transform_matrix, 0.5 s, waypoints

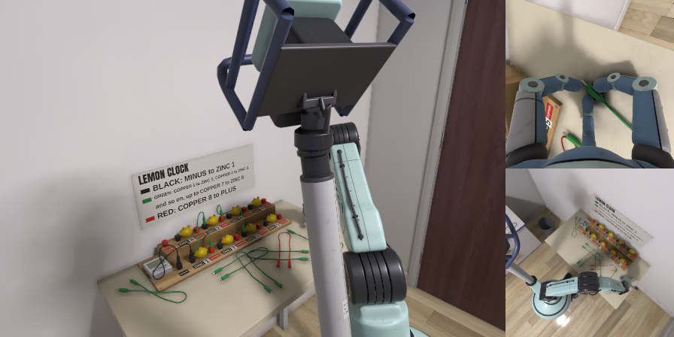R 462 -390 4, 53 -11 -84, -82 17 -54, 21, tips 0 -21 132, 16 6 130, -16 6 130. Base. Camera -300 563 697, 72 -60 -34, -65 -76 -4
matrix: -0.202 -0.824 0.529 0.462 -0.979 0.171 -0.108 -0.390 -0.002 -0.540 -0.841 0.004; gripper: 0.021; thumb: 0.000 -0.021 0.132; index: 0.016 0.006 0.130; middle: -0.016 0.006 0.130
base: 0.000 0.000 0.000

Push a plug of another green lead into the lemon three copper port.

matrix: -0.203 -0.823 0.530 0.462 -0.979 0.173 -0.107 -0.390 -0.004 -0.541 -0.841 0.001; gripper: 0.038; thumb: 0.000 -0.022 0.133; index: 0.023 0.018 0.135; middle: -0.023 0.018 0.135
